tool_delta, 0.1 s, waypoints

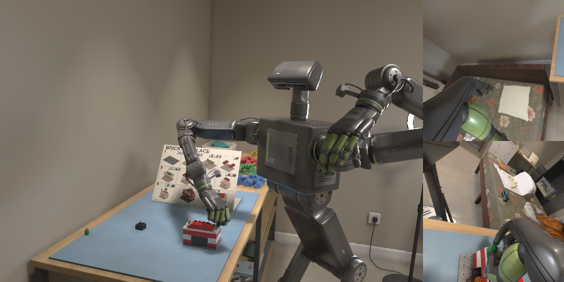R 39 528 1169, 2 100 -3, 70 -3 -71, 10, tips 18 29 106, 18 63 107, 7 45 63, -10 42 56, -22 42 51. L 303 182 747, 0 100 0, 87 0 50, 96, tips 15 12 123, 21 -106 124, 4 -106 125, -13 -107 122, -28 -104 102. Base. Camera 1410, 1 18 98, 100 -3 0

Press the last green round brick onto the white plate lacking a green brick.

R499500495501500501501t500499500i499503501m500499506r500499504l500499503 L500500500 B500500500
